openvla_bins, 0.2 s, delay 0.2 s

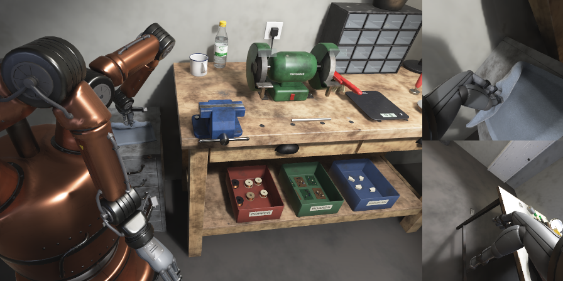R -117 320 684, -6 77 63, 80 41 -43, 81, tips 13 -10 103, 18 89 104, 3 90 105, -11 90 102. L -382 -84 1326, -5 79 61, 24 60 -76, 0, tips 14 -30 105, 18 -44 106, 3 -43 106, -11 -38 102. Camera 1472, 6 -77 -63

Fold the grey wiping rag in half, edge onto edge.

128 128 128 128 128 128 255 128 128 128 128 128 128 128 128 128 128 128 128 130 145 127 130 131 131 0 128 128 128 128 128 128 128 128 128 128 128 128
